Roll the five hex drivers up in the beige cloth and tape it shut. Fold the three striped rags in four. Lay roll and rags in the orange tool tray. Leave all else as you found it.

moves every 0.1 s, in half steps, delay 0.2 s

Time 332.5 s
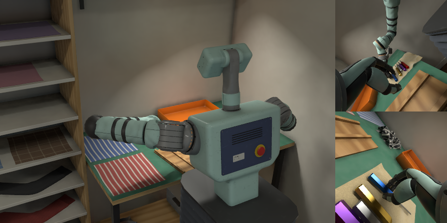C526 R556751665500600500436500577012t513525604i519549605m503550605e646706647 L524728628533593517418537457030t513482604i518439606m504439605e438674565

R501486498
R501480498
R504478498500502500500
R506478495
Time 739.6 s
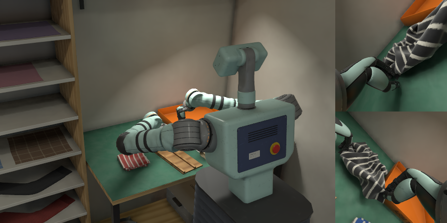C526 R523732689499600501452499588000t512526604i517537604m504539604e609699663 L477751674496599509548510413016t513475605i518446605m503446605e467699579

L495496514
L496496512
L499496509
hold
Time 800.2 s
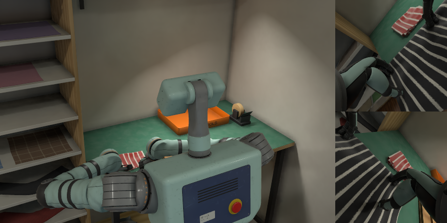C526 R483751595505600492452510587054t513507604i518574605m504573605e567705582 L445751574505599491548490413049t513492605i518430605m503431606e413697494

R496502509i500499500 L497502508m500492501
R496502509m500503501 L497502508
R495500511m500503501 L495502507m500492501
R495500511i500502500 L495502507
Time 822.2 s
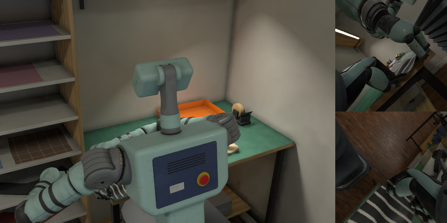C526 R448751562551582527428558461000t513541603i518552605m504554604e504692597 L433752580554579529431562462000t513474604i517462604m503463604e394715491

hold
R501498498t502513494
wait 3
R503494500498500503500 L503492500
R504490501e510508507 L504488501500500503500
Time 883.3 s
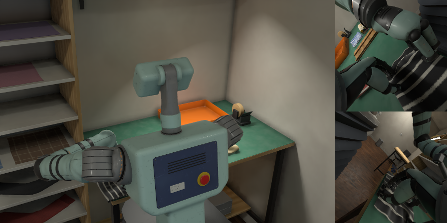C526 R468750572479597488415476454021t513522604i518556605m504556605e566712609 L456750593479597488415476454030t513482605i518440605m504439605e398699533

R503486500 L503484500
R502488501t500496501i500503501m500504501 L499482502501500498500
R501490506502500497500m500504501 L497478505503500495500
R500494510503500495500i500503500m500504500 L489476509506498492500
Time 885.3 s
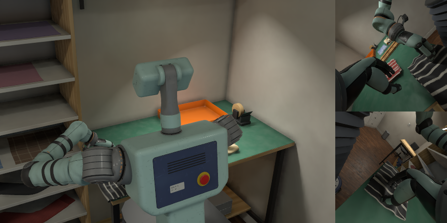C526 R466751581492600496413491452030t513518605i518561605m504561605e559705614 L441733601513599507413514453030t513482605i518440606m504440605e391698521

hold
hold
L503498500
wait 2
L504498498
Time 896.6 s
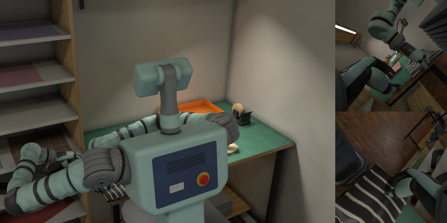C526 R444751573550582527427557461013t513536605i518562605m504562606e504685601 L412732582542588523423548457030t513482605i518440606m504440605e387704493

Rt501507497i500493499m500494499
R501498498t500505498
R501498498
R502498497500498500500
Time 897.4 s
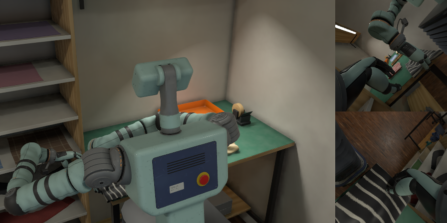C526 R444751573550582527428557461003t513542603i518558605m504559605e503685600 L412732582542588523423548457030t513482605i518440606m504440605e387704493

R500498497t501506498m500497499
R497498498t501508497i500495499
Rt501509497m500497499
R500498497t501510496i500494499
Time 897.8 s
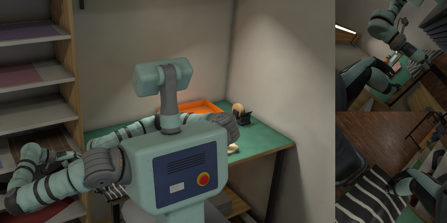C526 R443751572551582528428558461003t513542604i517557605m504558605e502685599 L412732582542588523423548457030t513482605i518440606m504440605e387704493

R498500496t501512495i499492498m500495498
Rt501514495i499491498
Rt502515494m500494498
Rt502517493i500490497m500494498
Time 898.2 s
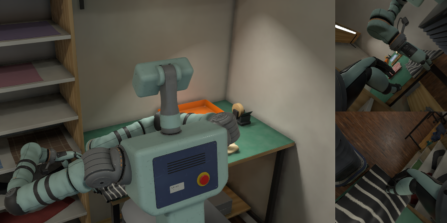C526 R442751572551582528428558461003t513541604i517556605m503558605e501685598 L412732582542588523423548457030t513482605i518440606m504440605e387704493

Rt502518492i500489497m500493498
Rt502519491i500488496
Rm501492497
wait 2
R503496500498500503500
R504490501495500507500
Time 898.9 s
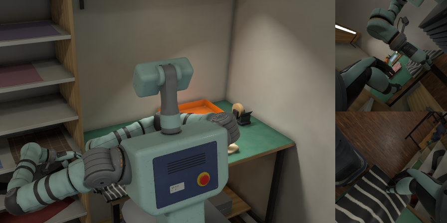C526 R442751572551582528428558461002t513541604i518556605m504557606e501685598 L412732582542588523423548457030t513482605i518440606m504440605e387704493

R505482503495500511500
R508474506492500514500
R516466509490500517500
R520460509489500519500
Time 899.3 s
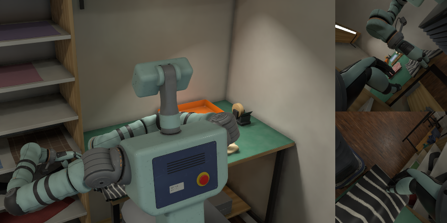C526 R443748573544586524424551459001t513542604i518555605m504556605e506684603 L412732582542588523423548457030t513482605i518440606m504440605e387704493

R526458511488500521500
R530456514488500521500
R530454516488500521500
R530456516487500522500
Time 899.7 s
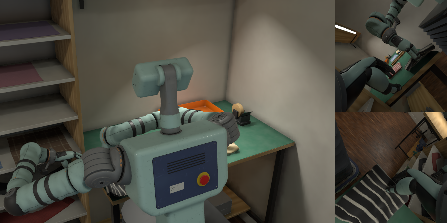C526 R447740575530594517418534455000t513543604i518555605m504556605e518683612 L412732582542588523423548457030t513482605i518440606m504440605e387704493

R530454514487502522500
R528454515488502521500
R527454514489502519500t502518492
R522452513490504517500
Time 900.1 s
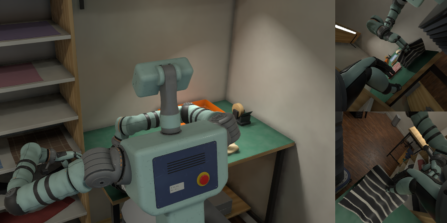C526 R453730578513599507413515453000t513543604i518556605m504556605e532684619 L412732582542588523423548457030t513482605i518440606m504440605e387704493

R522452513490506517500
R522452513490506517500
R521456515490508517500
R518458516491512516500
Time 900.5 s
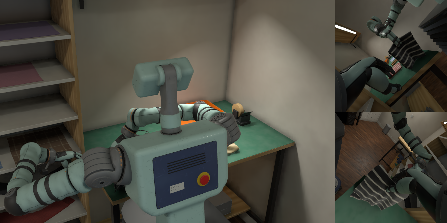C526 R457720581499600500410499456000t513543604i518556605m504556605e544683622 L412732582542588523423548457030t513482605i518440606m504440605e387704493

R514464515494516513500
R510468517497520510500
R508472516496524509500
R508474516496526509500
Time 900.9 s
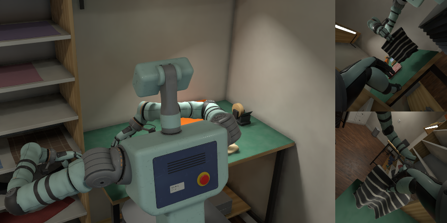C526 R459712585488599496406487468000t513543604i518556605m504556605e553682623 L412732582542588523423548457030t513482605i518440606m504440605e387704493

R510474514499524509500
R508474513500522507500
R506482512499516504500
R504488505499510504500
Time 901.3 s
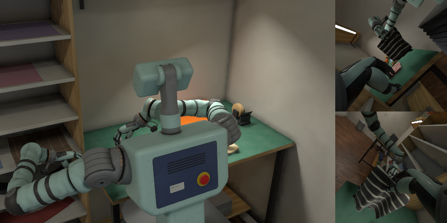C526 R461707588481598497403481486000t513543604i518556605m504556605e557681624 L412732582542588523423548457030t513482605i518440606m504440605e387704493

R503492502500506503500
hold
hold
hold
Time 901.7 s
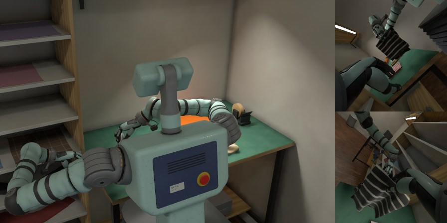C526 R461705590479598498403479491000t513543604i518556605m504556605e558681624 L412732582542588523423548457030t513482605i518440606m504440605e387704493

hold
hold
hold
hold
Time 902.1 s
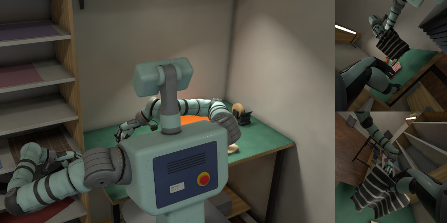C526 R461705590479598498403479491000t513543604i518556605m504556605e558681624 L412732582542588523423548457030t513482605i518440606m504440605e387704493

hold
hold
hold
hold
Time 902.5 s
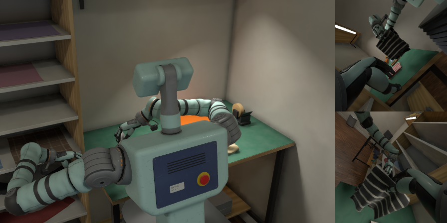C526 R461705590479598498403479491000t513543604i518556605m504556605e558681624 L412732582542588523423548457030t513482605i518440606m504440605e387704493

hold
hold
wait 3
R505496506499504502500e504510498
R508494516500510503500
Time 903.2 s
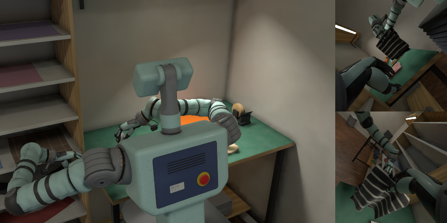C526 R461705590479598498403479491000t513543604i518556605m504556605e558681624 L412732582542588523423548457030t513482605i518440606m504440605e387704493

R514492529499518504500
R517488539501524506500
R518488544501526506500
R519490545500528507500
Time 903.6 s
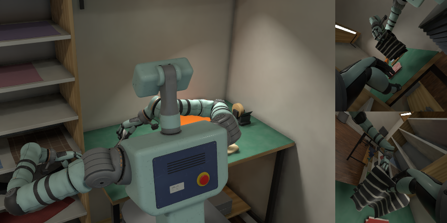C526 R463704596476597501403476503000t512543604i518556605m504556605e563681623 L412732582542588523423548457030t513482605i518440606m504440605e387704493

R520488548503528507500
R520488548503528507500
R518490547501530506500
R518488547503530507500
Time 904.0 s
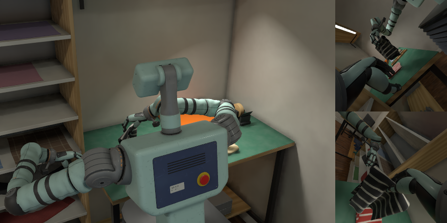C526 R467702607472596507407471523000t512543604i518556605m504556605e570681623 L412732582542588523423548457030t513482605i518440606m504440605e387704493

R518488547503528507500
R518490547504528505500
R519490550504528505500
R521492554504528505500
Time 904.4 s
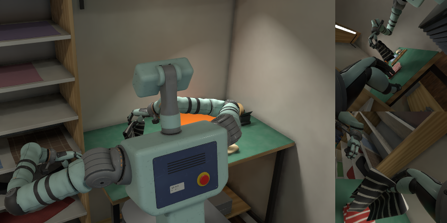C526 R470700618470594514416467543000t512543603i518556605m504557605e574681622 L412732582542588523423548457030t513482605i518440606m504440605e387704493

R522494555505530503500
R521494557505530503500
R520494558503528502500
R520496558503528502500
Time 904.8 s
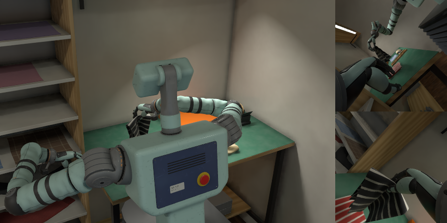C526 R475699631471593523428463559000t512543603i518556605m504557605e576681621 L412732582542588523423548457030t513482605i518440606m504440605e387704493

R520496558505530503500
R521496557505530503500
R521494557505528503500
R520494551503526502500
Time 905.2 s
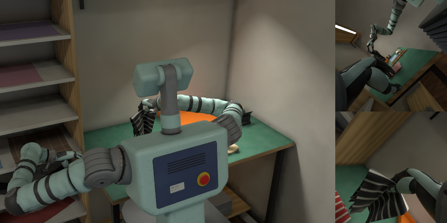C526 R479699645475592531444460572000t512543603i518556605m504557605e577682621 L412732582542588523423548457030t513482605i518440606m504440605e387704493

R515496538504520501500
R510496524504514501500
R506496512
hold
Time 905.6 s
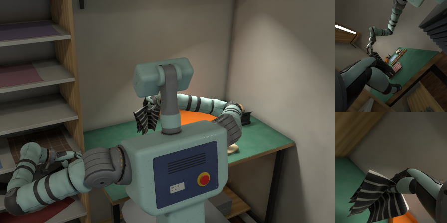C526 R482698654480591537456458579000t511543603i518556605m504557605e576683621 L412732582542588523423548457030t513482605i518440606m504440605e387704493

hold
hold
hold
hold
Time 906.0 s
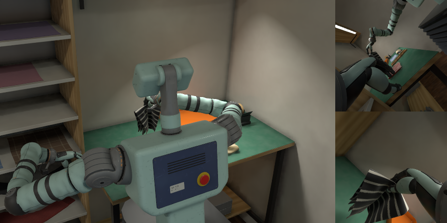C526 R483698655480590537457457579000t511543603i518556605m504557605e576683621 L412732582542588523423548457030t513482605i518440606m504440605e387704493

R500498497
hold
hold
R501496498
hold
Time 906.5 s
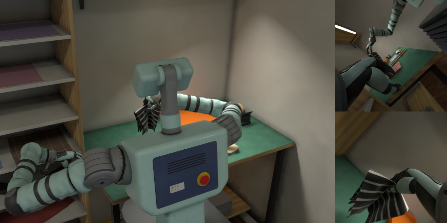C526 R482698655480590537456457579000t511543603i518556605m504557605e575683621 L412732582542588523423548457030t513482605i518440606m504440605e387704493

hold
B501496500
B502487500
B503476500
B504465500
B506456500
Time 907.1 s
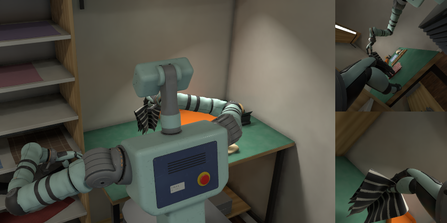C526 R484698656480590538456457579000t512543603i518556605m504557605e580683624 L414732583542588523423548458030t513482605i518440606m504440605e392704496

B507448500
B508442500
B508438501
B508436501
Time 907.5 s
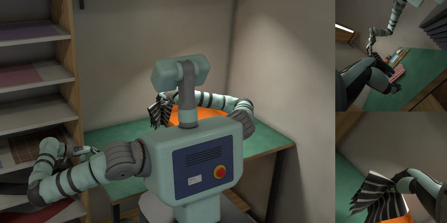C526 R502698669480590537456457579000t511543603i518556605m504557605e598683638 L432732596542588523423548457030t513482605i518440606m504440605e410704510

B508436500
B508439500
B507444500
B506451500
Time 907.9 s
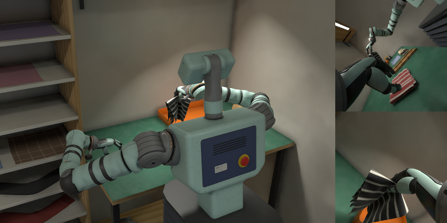C526 R525698686480590537456457579000t511543603i518556605m504557605e620683655 L455732613541588523423547457030t513482605i518440606m504440605e432704526

B505460500
B504469500
B503480500
B502491500
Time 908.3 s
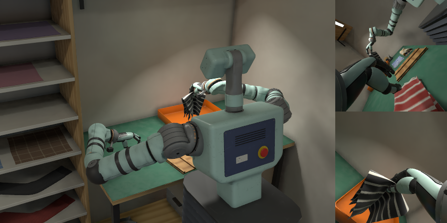C526 R542698699479590537456457579000t511543603i518556605m504557605e635683665 L472732625541588523423547457030t513482605i518440606m504440605e447704537

hold
hold
hold
hold
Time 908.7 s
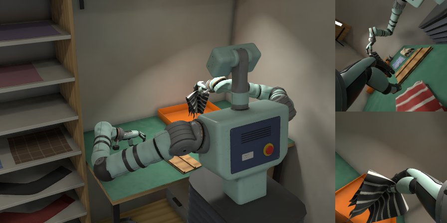C526 R544698701480591537456457579000t511543603i518556605m504557605e637683667 L474732628542588523423548457030t513482605i518440606m504440605e449704538

hold
hold
hold
hold
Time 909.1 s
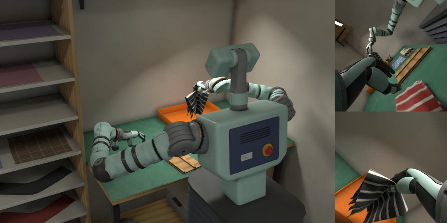C526 R544698701480590537456457579000t511543603i518556605m504557605e637683667 L474732628541588523423547457030t513482605i518440606m504440605e449704538

hold
hold
hold
hold
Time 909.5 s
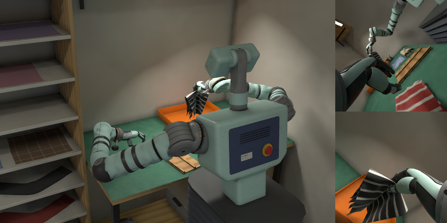C526 R544698700480590537456457579000t512543603i518556605m504557605e637683667 L474732627542588523423548457030t513482605i518440606m504440605e449704538

hold
hold
hold
hold
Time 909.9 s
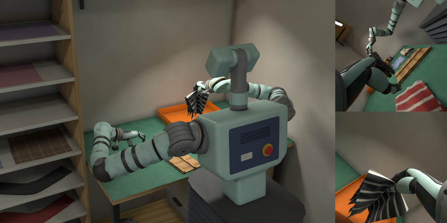C526 R544698700480590537456457579000t511543603i518556605m504557605e637683667 L474732627541588523423548457030t513482605i518440606m504440605e449704538

hold
hold
hold
hold
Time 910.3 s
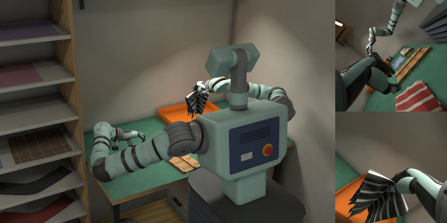C526 R544698700480590537456457579000t511543603i518556605m504557605e637683667 L474732627541588523423548457030t513482605i518440606m504440605e449704538

hold
hold
hold
hold
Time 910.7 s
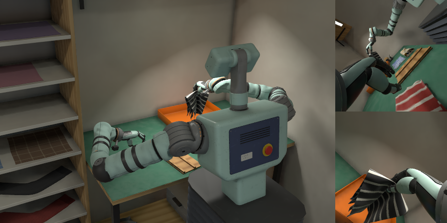C526 R544698700480590537456457579000t512543603i518556605m504557605e637683667 L474732627541588523423548457030t513482605i518440606m504440605e449704538

R505496511
R508496523502500501500
R513498541503500502500
R515496555503500502500
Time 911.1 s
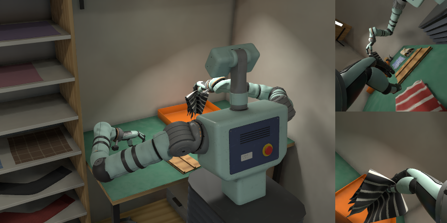C526 R544698702480590537456457579000t512543603i518556605m504557605e638683667 L474732627542588523423548457030t513482605i518440606m504440605e449704538

R517496563503500502500
R517496566505502503500
R517496566505502503500
R517496566506500502500
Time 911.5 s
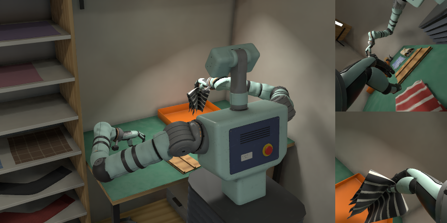C526 R547698715478589539457455578000t511543603i518556605m504557605e640682666 L474732627541588523423548457030t513482605i518440606m504440605e449704538

R518496564506500502500
R518498564505500503500
R517500563505500503500
R514504559508502503500
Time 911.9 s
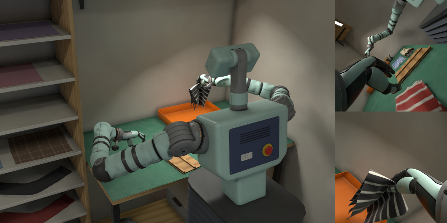C526 R550698730477588542458452577000t512543603i518556605m504557605e639681667 L474732627541588523423547457030t513482605i518440606m504440605e449704538

R511510554508502503500e482504504
R509514550507500505500e480506503
R507514549508500506500e478512504
R507516549509500504500e473514503
